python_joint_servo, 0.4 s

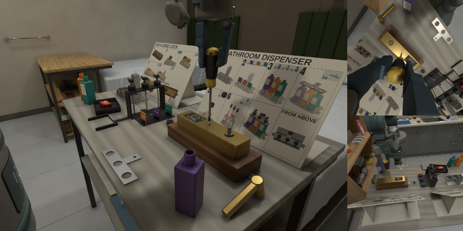R joints 9 35 93 0 52 -31, 609 -95 267, 0 0 -100, -38 93 0, 31. Torso joints 262. Camera 195 -447 357, 60 69 -40, 75 -66 -2
arm.servo_j([0.162, 0.609, 1.630, -0.003, 0.900, -0.550])
arm.gripper.move(0.031)
torso.move(0.262)

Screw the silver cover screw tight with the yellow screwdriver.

arm.servo_j([0.188, 0.620, 1.612, -0.009, 0.913, -1.576])
arm.gripper.move(0.021)
